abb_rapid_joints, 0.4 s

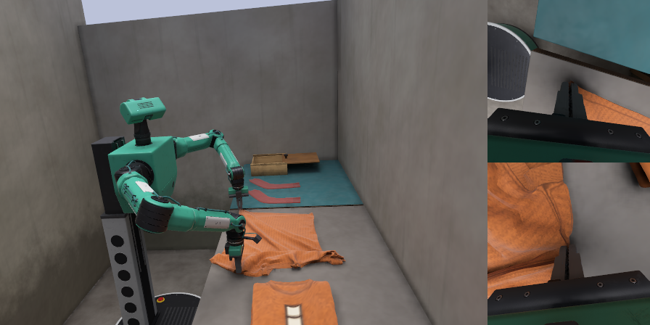R joints 94 59 -121 113 80 -64 56, 498 -325 29, 1 0 -100, -2 -100 0, 3. L joints 86 61 -112 123 -108 70 -18, 443 289 30, 1 1 -100, 99 11 1, 3. Torso joints 638. Base. Camera 692 -1558 840, -11 95 -28, 99 9 -8
T_ROB_R: MoveAbsJ [93.8,59.5,-120.5,113.2,79.8,-64.2,56.5], vmax, fine, tool0;
T_ROB_R: g_MoveTo 2.6;
T_ROB_L: MoveAbsJ [85.6,61.4,-112.4,123.2,-107.7,69.6,-18.0], vmax, fine, tool0;
T_ROB_L: g_MoveTo 2.5;
Set_torso [638.1];
Set_base [0.0,0.0,0.0];

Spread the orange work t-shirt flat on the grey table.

T_ROB_R: MoveAbsJ [93.2,59.4,-120.7,113.0,79.2,-63.6,56.6], vmax, fine, tool0;
T_ROB_R: g_MoveTo 2.1;
T_ROB_L: MoveAbsJ [85.6,61.0,-113.5,123.1,-108.4,68.8,-17.2], vmax, fine, tool0;
Set_torso [637.0];
Set_base [0.0,0.1,0.0];
